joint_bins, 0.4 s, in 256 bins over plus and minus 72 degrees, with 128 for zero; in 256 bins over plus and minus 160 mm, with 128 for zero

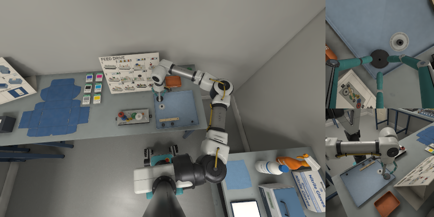R joints 95 28 -96 85 -89 84 122, 570 -43 849, 0 0 -100, -42 91 0, 39, tips 0 -26 199, 22 13 199, -23 13 199. Torso joints 291. Base. Camera 108 -13 1790, 36 -4 -93, -12 -99 0

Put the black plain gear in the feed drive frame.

127 128 128 128 127 127 128 77 128 122 128 134 131 128 122 131 128 128 128 128 128
